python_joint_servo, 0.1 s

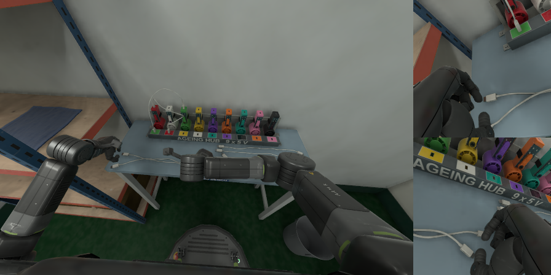R joints 60 7 -87 107 21 -108 114, 394 55 34, 6 13 -99, 92 -40 0, 5, tips 18 32 106, 18 62 107, 6 43 74, -10 40 66, -22 39 60. L joints -2 47 11 124 33 -83 31, 403 405 77, 3 1 -100, -96 -27 -3, 8, tips 17 -31 106, 18 -63 108, 7 -43 74, -9 -40 66, -21 -39 59. Torso joints 292. Base. Camera 90 7 579, 65 3 -76, 5 -100 0
right.servo_j([1.048, 0.128, -1.523, 1.867, 0.373, -1.884, 1.998])
right.gripper.move(0.005)
right.move_thumb(0.018, 0.032, 0.106)
right.move_index(0.018, 0.062, 0.107)
right.move_middle(0.006, 0.043, 0.074)
right.move_ring(-0.010, 0.040, 0.066)
right.move_little(-0.022, 0.039, 0.060)
left.servo_j([-0.034, 0.818, 0.193, 2.162, 0.573, -1.444, 0.547])
left.gripper.move(0.008)
left.move_thumb(0.017, -0.031, 0.106)
left.move_index(0.018, -0.063, 0.108)
left.move_middle(0.007, -0.043, 0.074)
left.move_ring(-0.009, -0.040, 0.066)
left.move_little(-0.021, -0.039, 0.059)
torso.move(0.292)
base.move(0.000, 0.000, 0.000)

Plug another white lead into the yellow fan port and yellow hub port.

right.servo_j([1.042, 0.126, -1.527, 1.865, 0.367, -1.882, 2.002])
right.gripper.move(0.007)
right.move_thumb(0.018, 0.031, 0.107)
right.move_index(0.018, 0.063, 0.107)
right.move_middle(0.006, 0.043, 0.075)
right.move_ring(-0.010, 0.040, 0.067)
right.move_little(-0.021, 0.039, 0.060)
left.servo_j([-0.108, 0.814, 0.217, 2.110, 0.475, -1.425, 0.567])
left.move_thumb(0.017, -0.031, 0.107)
left.move_index(0.017, -0.064, 0.108)
left.move_middle(0.006, -0.043, 0.074)
left.move_ring(-0.010, -0.040, 0.066)
left.move_little(-0.021, -0.039, 0.060)
